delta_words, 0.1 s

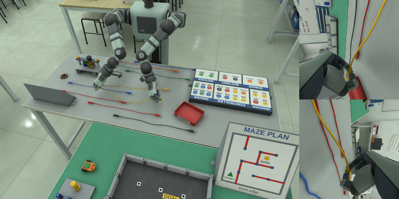R -384 864 935, -57 79 23, -35 2 -94, 2, tips 14 28 89, 15 48 91, 5 36 54, -9 34 49. L 10 864 807, 59 79 -14, 26 -3 97, 2, tips 15 -28 90, 15 -48 91, 5 -37 54, -9 -34 49. Base. Camera 925, -4 73 69, 100 5 0

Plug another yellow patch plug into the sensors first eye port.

R right 19 up 26 near 8 tipnear 1 cw 3 tipright 7 close 2t501507498i501494496m500501498r500500499 L right 11 up 25 near 2 tipaway 3 ccw 4 tipleft 8 close 2t500494497i501507496m500499498r500499499
